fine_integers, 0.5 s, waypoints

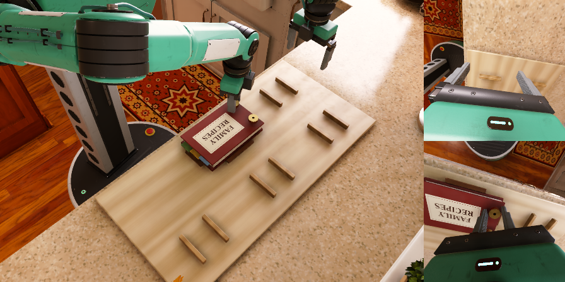R 460 95 976, 1 -1 -100, -30 95 -1, 32. L 533 344 1013, 1 0 -100, 99 -14 1, 110. Base. Camera 830 -474 1751, -36 46 -82, 79 62 0
46007,9547,97629,-4801,30955,-158,3191,53269,34387,101285,23698,20521,89,11000,0,0,0

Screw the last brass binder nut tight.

46058,9562,97629,-20632,23676,-179,3190,53275,34366,101282,23705,20525,96,11000,1,-5,-3
